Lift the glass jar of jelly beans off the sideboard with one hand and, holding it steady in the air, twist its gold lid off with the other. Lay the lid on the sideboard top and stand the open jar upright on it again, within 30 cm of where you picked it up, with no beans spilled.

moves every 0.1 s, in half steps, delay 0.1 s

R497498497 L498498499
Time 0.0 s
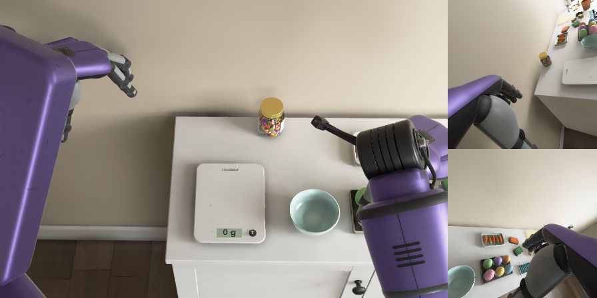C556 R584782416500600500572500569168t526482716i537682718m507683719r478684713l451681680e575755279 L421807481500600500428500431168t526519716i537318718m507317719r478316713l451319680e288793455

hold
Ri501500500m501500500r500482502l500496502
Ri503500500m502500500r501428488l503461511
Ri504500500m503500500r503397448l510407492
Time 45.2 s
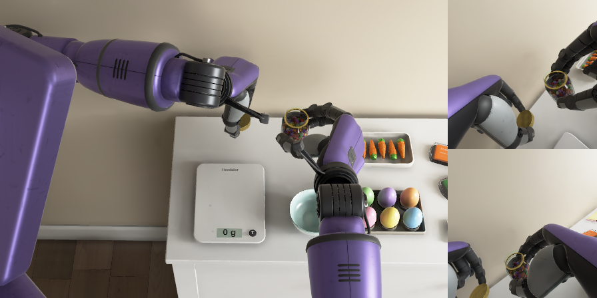C556 R541821477449559562576498565059t525538718i542622720m511624719r482575598l461573589e544794286 L506829488501600500467500406028t527454718i527377719m511421609r482425598l461426589e375767487

R488522503500504500500 L497568497e509526479
R492532500 L499544496e508518483
R492544500 L497530497e509514487
R496548499 L498520499e510510489
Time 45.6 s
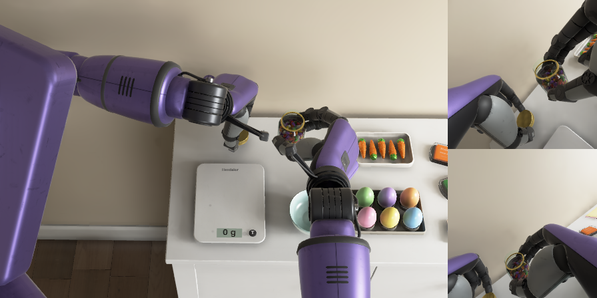C556 R540827478450559563577498563059t525537718i542622720m511623719r482575598l461573589e540798287 L505843488499600500467500406028t527454718i527377719m511421609r482425598l461426589e373772484

R498536499 L498512499e512506491
R499516496
hold
hold
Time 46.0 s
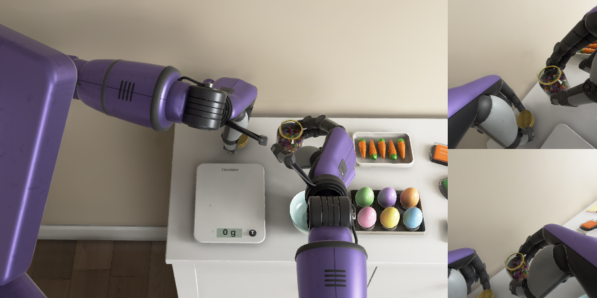C556 R540835478450559563577498563059t525537718i542622720m511623719r482575598l461573589e538799286 L505845488500600500467500406028t527454718i527377719m511421609r482425598l461426589e373773484

hold
hold
L499498498
hold
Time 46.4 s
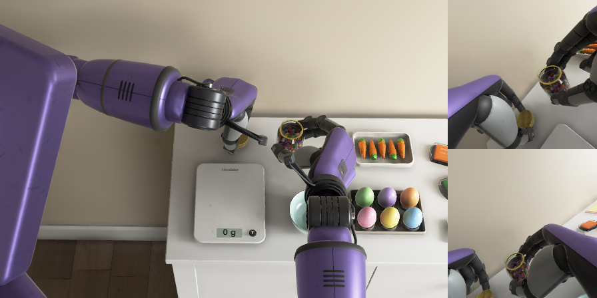C556 R540834478450559563578498563059t525537718i542622720m511623719r482575598l461573589e537799286 L505845488500600500467500406028t527454718i527377719m511421609r482425598l461426589e373773484

R496496499 L501498498
hold
hold
R497496497 L498498499
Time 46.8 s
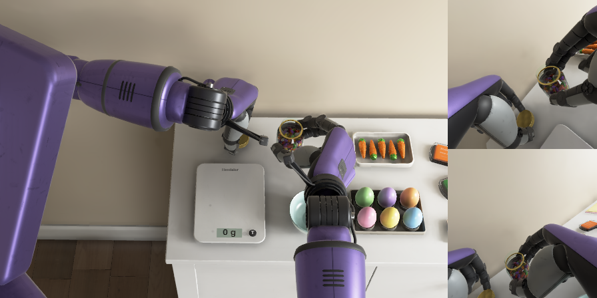C556 R540834478450559563578498563059t525537718i542622720m511623719r482575598l461573589e537800287 L506845488500600500467500406028t527454718i527377719m511421609r482425598l461426589e373773483

hold
Lt500486497i501514497
Lt500499500i500501500l500500501
Lt500501500i500499500l500500501
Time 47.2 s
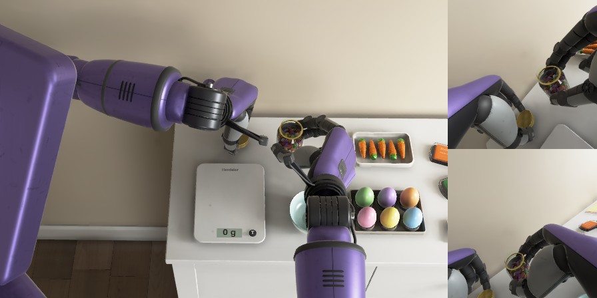C556 R540834478450559563578498563059t525537718i542622720m511623719r482575598l461573589e537800286 L506845488500600500467500406029t527454718i527377719m511421609r482425598l461426589e373773483

Lt500503500i500498500l501500500
Lt500503500i500497500l501500500
Lt500510500i500493500m500501504r500501503l501501502
Lt500512500i500492500m500502511r501504506l500501505
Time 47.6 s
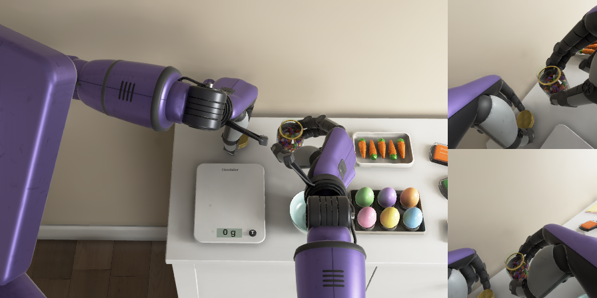C556 R540834478450559563578498563059t525537718i542622720m511623719r482575598l461573589e537800286 L506845488500600500467500406035t527459718i526372719m511421610r482425598l461426590e373773483

Lt500512500i500497500m500504513r501506508l502504509
Lt500504500i500501500m500502513r500503510l501502505
Lt500499500m500500509l502504506
R498502499 L498492499m500499506r500500504l501503505
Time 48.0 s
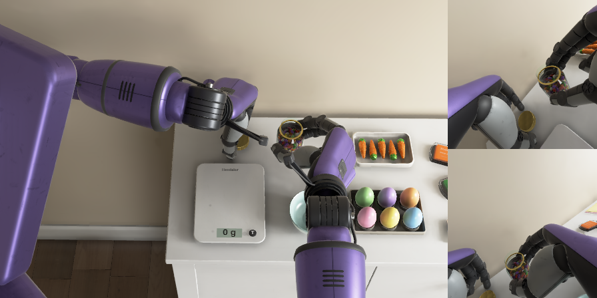C556 R540834478450559563578498563059t525537718i542622720m511623719r482575598l461573589e537800286 L506845488500600500467500406046t527469718i527369719m511425625r483430608l462430597e373773483

R498512499 L498480499r500500504l502502505
R495520497 L499464498m500500502r500500504l501500503
R497520497 L499446498l501499503
R497516497 L499430496r500500502e525474510
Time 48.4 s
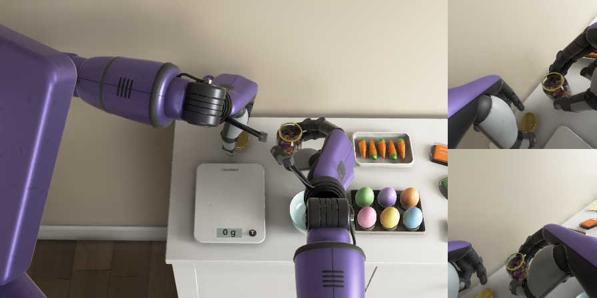C556 R539838478450559563577498563059t525537718i542622720m511623719r482575598l461573589e537800287 L506840488500600501467501406044t527467718i527370719m511424629r483430614l463432603e373772484

R497508497 L499416496l500500501e528466513
R497504497 L499416498r500500501e530468511
R499502498 L499426498e531472506
L499450498e528480503
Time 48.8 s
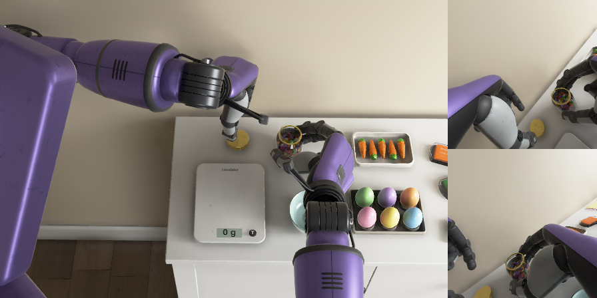C556 R540840478450559563578498563059t525537718i542622720m511623719r482575598l461573589e536801287 L506822488501600501467501406043t527467718i527370719m511424630r483430615l462432604e375765488

L499476498
hold
hold
hold
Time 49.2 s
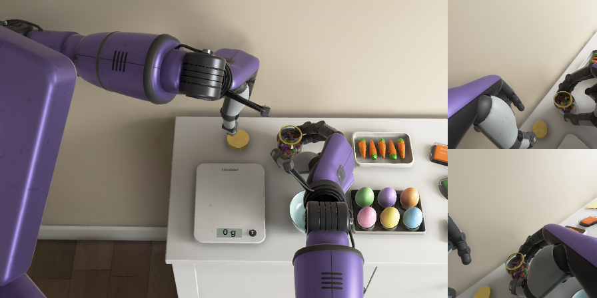C556 R540841478450559563578498563059t526537718i542622720m511623719r482575598l461573589e536801287 L506819488500600501467500406043t527467718i527370719m511424630r483430616l462432604e376764489

R496500499t501517497i499492498m500492498
Rt500502500i500499500m500499500l500500501
Rt500499500i500501500m500501500l500500501
Rt500497500i500502500m500503500l501500500
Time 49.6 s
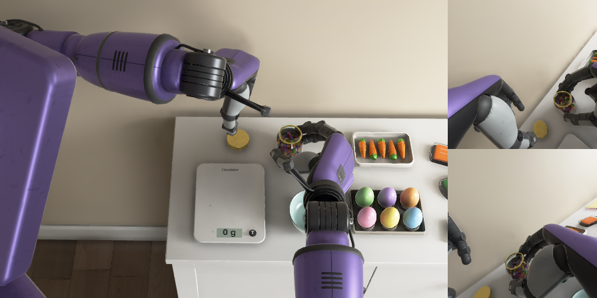C556 R540841478450559563578498563062t526536718i542623720m511624720r482575598l461573589e536801287 L506819488500600500467500406043t527467718i527370719m511424630r483430616l462432604e376764489

Rt499497500i500503500m500504500l501500500
Rt500494500i500508500m500507500r500499503l501499502
Rt500489499i499516499m500512499r500497507l501497506
Rt500492499i500512499r500498506l502496509
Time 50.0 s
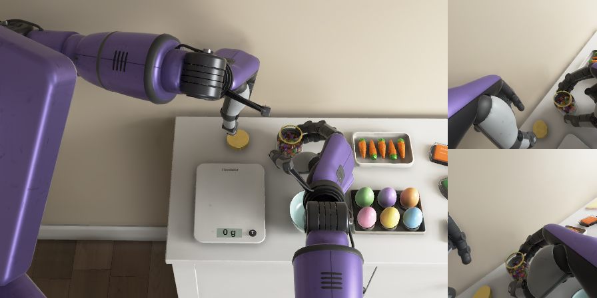C556 R540841478450559563578498563072t526531718i542629720m511630720r482574599l461573590e536801287 L506819488500600500467500406043t527467718i527370719m511424630r483430616l462432604e377764489

Ri500506500m500506500r500497510l501498505
Rr500500507l502497505
R497492497t500501500i500499500r500501506l502498505
R498480494r500500504
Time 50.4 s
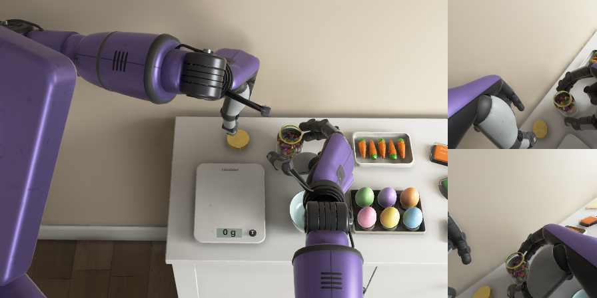C556 R540841478450559563578498563088t526525717i542639720m511638719r482571610l462568599e536801287 L506819488500600500467500406043t527467718i527370719m511424630r483430616l462432604e376764489

R500462494r500500503l501500503
R500444492r500499502l500501502
R505432488r500499502l500501502
R509428481e540466504
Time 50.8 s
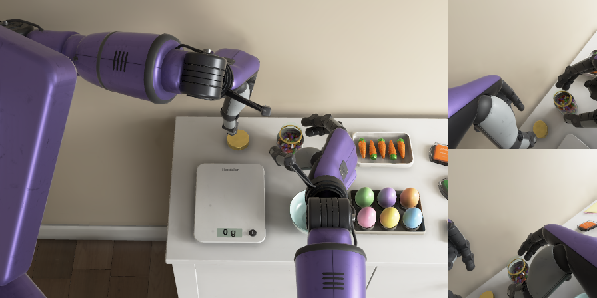C556 R541832477451559564578498562086t526526717i542638719m511638719r482572614l463568603e537800285 L506819488500600500467500406043t527467718i527370719m511424630r483430616l462432604e377764489

R514430474
R520436468
R522442467
R521452470
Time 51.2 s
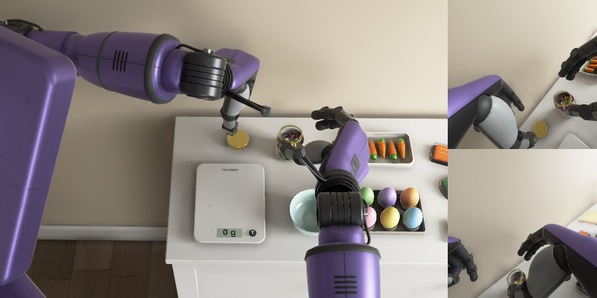C556 R546816470452559564579497562086t526526717i542638719m511638719r483571615l462568604e544796280 L506819488500600500467500406043t527467718i527370719m511424630r483430616l462432604e377764489

R512466476
R505482488
hold
hold
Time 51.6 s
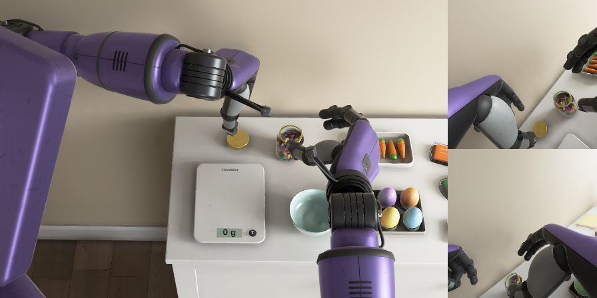C556 R548812467451559564578498562086t526526717i542638719m511638719r483571615l462568604e547794277 L506819488500600500467500406043t527467718i527370719m511424630r483430616l462432604e376764489

hold
hold
R497498497
R499500496
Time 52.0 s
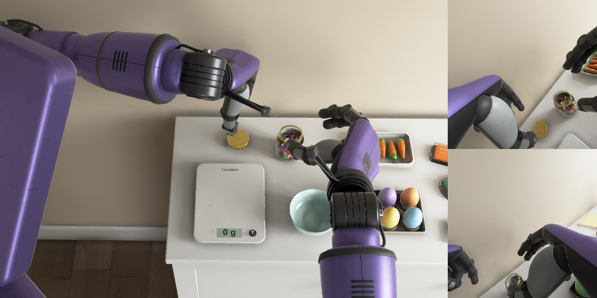C556 R548812467450559563578498563086t526526717i542638719m511638719r483571615l462568604e548793277 L506819488500600500467500406043t527467718i527370719m511424630r483430616l462432604e376764489

hold
hold
hold
hold
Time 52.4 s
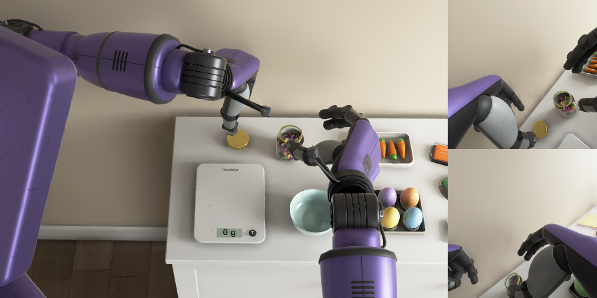C556 R548812467450559563578498563086t526526717i542638719m511638719r483571615l462568604e548793277 L506819488500600500467500406043t527467718i527370719m511424630r483430616l462432604e376764489

hold
hold
hold
hold
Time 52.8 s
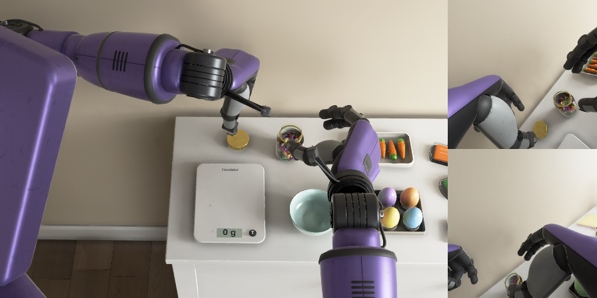C556 R548812467450559563578498563086t526526717i542638719m511638719r483571615l462568604e548793277 L506819488500600500467500406043t527467718i527370719m511424630r483430616l462432604e376764489

hold
hold
hold
hold
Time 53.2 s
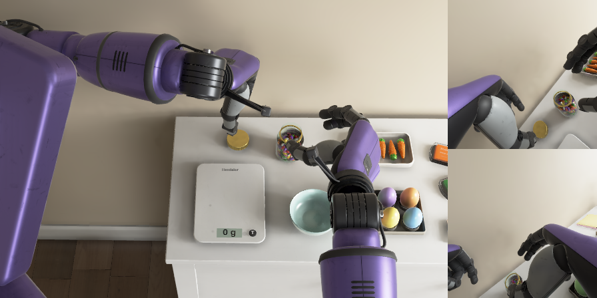C556 R548812467450559563578498563086t526526717i542638719m511638719r483571615l462568604e548793277 L506819488500600500467500406043t527467718i527370719m511424630r483430616l462432604e376764489

hold
hold
hold
hold
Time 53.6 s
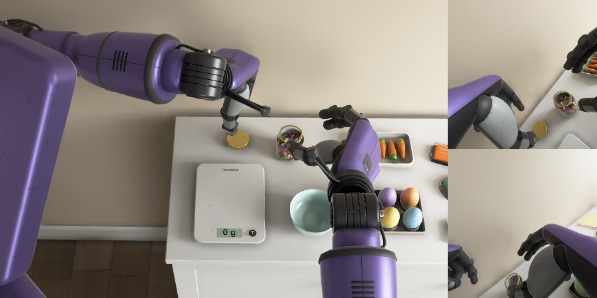C556 R548812467450559563578498563086t526526717i542638719m511638719r483571615l462568604e548793277 L506819488500600500467500406043t527467718i527370719m511424630r483430616l462432604e376764489

done
